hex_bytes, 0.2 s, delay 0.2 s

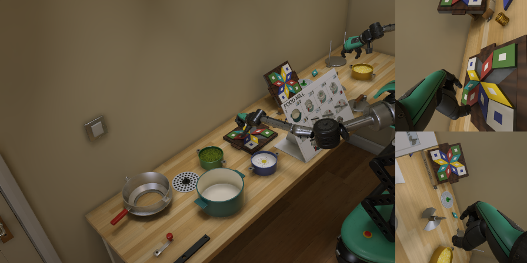R 694 1002 1854, 18 89 41, -92 0 39, 28, tips 15 17 124, 15 77 125, 6 44 74, -10 40 66, -21 39 60. L 82 1180 1531, -44 89 14, -4 14 -99, 30, tips 16 -15 124, 15 -78 126, 6 -44 74, -10 -40 65, -21 -39 59. Base. Camera 1245, -7 60 80, 99 12 0

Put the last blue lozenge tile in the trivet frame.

88190D83571C7EC65DB4280080080080080080080080080080080080080080080068190271279A7EF794A03800800800800800800800800800800800800800800800800800800
